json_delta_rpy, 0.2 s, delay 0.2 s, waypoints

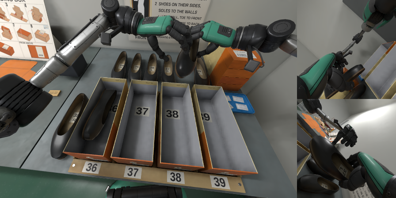R 569 -198 183, 52 40 -75, 23 78 58, 49, tips 15 11 125, 21 75 126, 4 74 125, -12 72 121, -27 71 109. L 495 -121 211, -16 -65 -74, 41 64 -65, 58, tips 15 -10 124, 21 -83 125, 4 -83 125, -12 -84 122, -28 -86 110. Base. Head -5 41. Camera 175 -7 407, 60 -6 -80, -8 -100 2

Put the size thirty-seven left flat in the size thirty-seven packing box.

{"right": {"position": {"x": -0.5, "y": -0.4, "z": 0.3}, "rotation": {"roll": -0.1, "pitch": 0.2, "yaw": 0.1}, "grip": 0.36, "thumb": {"thumb_x": 0.4, "thumb_y": 38.0, "thumb_z": -8.9}, "index": {"index_x": -1.3, "index_y": -20.4, "index_z": -4.4}, "middle": {"middle_x": 0.4, "middle_y": -11.2, "middle_z": -3.2}, "ring": {"ring_x": 0.2, "ring_y": -4.8, "ring_z": -1.1}, "little": {"little_x": -0.8, "little_y": -1.0, "little_z": 0.0}}, "left": {"position": {"x": -10.3, "y": -32.8, "z": -30.9}, "rotation": {"roll": 0.0, "pitch": -1.3, "yaw": -1.4}, "grip": 0.46, "thumb": {"thumb_x": 0.0, "thumb_y": -6.9, "thumb_z": 0.0}, "index": {"index_x": 0.0, "index_y": 7.9, "index_z": 0.0}, "middle": {"middle_x": 0.0, "middle_y": 7.7, "middle_z": 0.0}, "ring": {"ring_x": 0.0, "ring_y": 7.7, "ring_z": 0.0}, "little": {"little_x": 0.0, "little_y": 6.5, "little_z": 0.0}}, "base": {"forward": 0.4, "left": -0.1, "turn_left": 0.0}}
